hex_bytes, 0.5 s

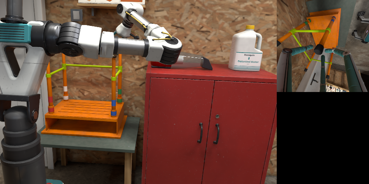R -151 172 1383, -44 82 36, -62 1 -78, 39, tips 0 -47 199, 13 8 199, -13 8 199. Base. Camera 1154, 1 28 96, 100 -3 0

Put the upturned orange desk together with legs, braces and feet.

7227EF54180080080043D8006B7807A7B97A804582973808800800800
